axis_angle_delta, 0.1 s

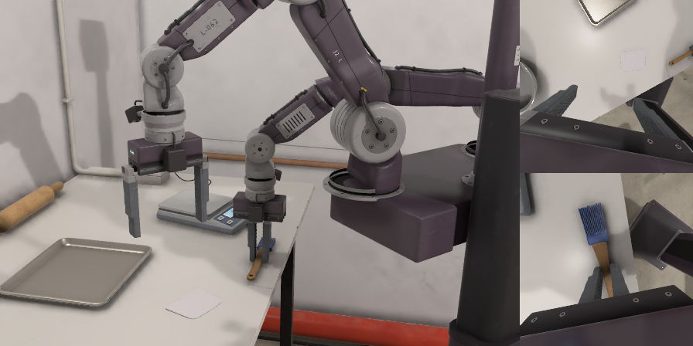R 342 231 17, 0 0 -100, -70 -71 0, 18. L 171 522 230, 0 0 -100, 0 -100 0, 110. Camera -700 900 632, 80 -51 -32, -54 -84 1

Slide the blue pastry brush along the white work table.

right position: 0.0 0.0 2.1; gripper: 0.0
left position: 0.0 0.0 0.0; rotation: 0.90 -0.44 0.02 0.1
